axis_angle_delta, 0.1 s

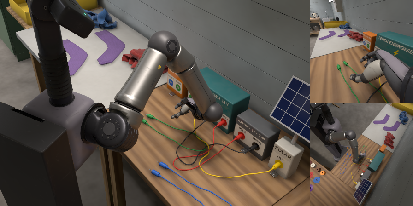R 433 -182 119, -17 72 -67, 97 23 0, 30, tips 13 10 104, 13 69 105, 5 36 63, -9 34 55. Base. Camera -494 -573 974, 69 36 -63, 46 -89 0

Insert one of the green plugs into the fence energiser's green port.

position: 0.1 0.2 0.0; rotation: -0.88 0.48 -0.01 0.1; gripper: 3.0; thumb: 0.0 0.0 0.0; index: 0.0 0.1 0.0; middle: 0.0 0.0 0.0; ring: 0.0 0.0 0.0
base: 1.2 4.3 -3.6
